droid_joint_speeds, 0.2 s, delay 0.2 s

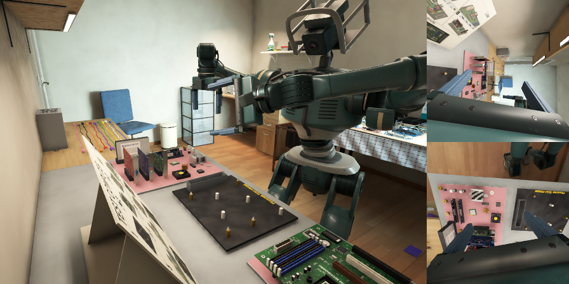R joints -4 106 29 126 -62 99 -137, 300 -334 272, 0 0 -100, 0 100 0, 110. L joints 113 25 -113 88 6 23 -9, 530 -92 329, 17 -95 -28, -28 -32 91, 110. Torso joints 354. Base. Camera 1000 319 443, -71 -63 -31, -66 75 1

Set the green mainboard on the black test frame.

[0.00, 0.00, 0.00, 0.00, 0.00, 0.00, 0.00, 0.00, 0.21, 0.16, -0.23, -0.13, -1.00, 0.94, -0.93, 0.00, 0.001, 0.000, 0.000, 0.00]
